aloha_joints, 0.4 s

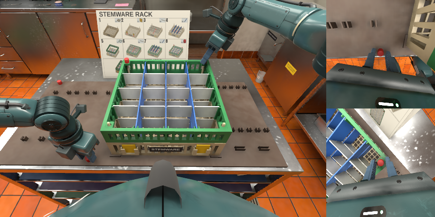R joints 95 19 -101 39 113 -72 -42, 674 -167 166, 17 29 -94, 86 -51 0, 28. L joints 98 59 -125 128 76 -66 55, 331 237 30, 0 0 -100, -27 -96 0, 28. Torso joints 468. Base. Head 0 48. Camera 108 0 504, 67 0 -74, 0 -100 0
[1.710, 1.033, -2.174, 2.231, 1.320, -1.149, 0.959, 0.26, 1.651, 0.329, -1.766, 0.687, 1.977, -1.257, -0.731, 0.25, 0.468, 0.000, 0.000, 0.000, -0.001, 0.839]

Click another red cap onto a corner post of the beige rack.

[1.690, 1.026, -2.179, 2.221, 1.300, -1.135, 0.964, 0.00, 1.651, 0.329, -1.766, 0.687, 1.978, -1.257, -0.731, 0.25, 0.468, 0.000, 0.000, 0.000, 0.000, 0.837]
